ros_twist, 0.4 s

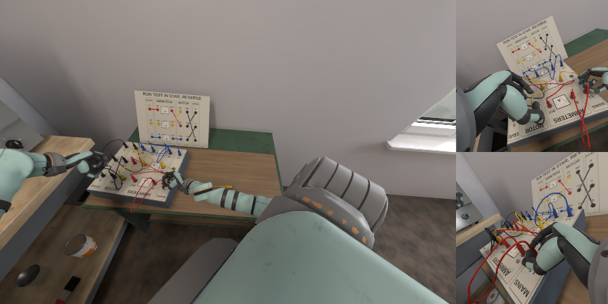R 494 -121 108, 53 78 -32, 83 -56 0, 0, tips 16 30 90, 16 46 90, 6 38 54. L 582 3 240, -26 -27 -93, -72 69 0, 11, tips 14 -22 90, 14 -57 92, 6 -36 62. Base. Head -46 46. Camera 83 -59 698, 43 -50 -75, -72 -69 5

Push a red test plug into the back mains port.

right_twist: {linear: {x: 0.002, y: 0.000, z: -0.003}, angular: {x: 0.00, y: 0.01, z: 0.00}}
right_gripper: {position: 0.013}
right_thumb: {thumb_x: -0.001, thumb_y: -0.012, thumb_z: 0.000}
right_index: {index_x: -0.003, index_y: 0.017, index_z: 0.001}
right_middle: {middle_x: 0.000, middle_y: -0.001, middle_z: 0.015}
left_twist: {linear: {x: 0.002, y: 0.000, z: -0.001}, angular: {x: 0.00, y: 0.00, z: 0.00}}
left_gripper: {position: 0.011}
left_thumb: {thumb_x: 0.000, thumb_y: 0.000, thumb_z: 0.000}
left_index: {index_x: 0.000, index_y: 0.000, index_z: 0.000}
left_middle: {middle_x: 0.000, middle_y: 0.000, middle_z: 0.000}
cmd_vel: {linear: {x: 0.000, y: 0.000}, angular: {z: 0.000}}
head: {pan: 0.00, tilt: 0.00}
